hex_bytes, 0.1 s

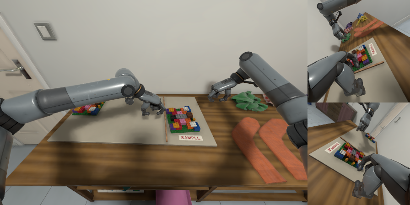R 356 371 495, -1 100 0, -100 -1 9, 16, tips 17 23 108, 26 69 109, 6 44 75, -13 40 66. L -4 374 390, 0 100 1, -97 0 -25, 19, tips 17 -22 107, 26 -71 109, 6 -44 75, -13 -40 67. Base. Head 3 38. Camera 502, 0 61 79, 100 0 0

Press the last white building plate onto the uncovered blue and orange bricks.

800800800800800800D4B8008008008008008008008008008008008007F18507F4800800800CE5800800800800800800800800800800800800800800800800800
